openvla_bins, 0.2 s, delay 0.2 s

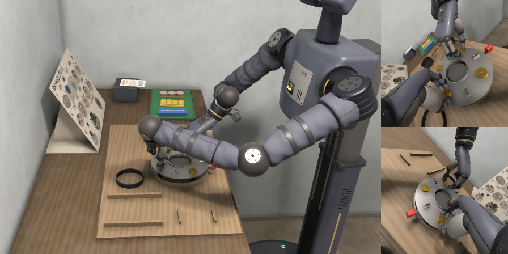R 29 86 1510, -6 87 48, -93 13 -35, 18, tips 15 31 124, 23 64 124, 7 63 124, -9 41 57, -21 40 52. L -97 123 1427, -5 87 49, -14 48 -87, 18, tips 15 -30 124, 23 -63 125, 6 -64 124, -10 -41 57, -22 -41 52. Base. Camera 1732, 5 -87 -48

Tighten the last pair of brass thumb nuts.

128 128 129 128 128 128 7 128 128 128 128 128 128 128 128 128 128 128 128 128 129 127 136 132 122 128 128 128 9 128 128 128 128 128 128 128 128 128 128 128 128 128 128 128 128 128 128
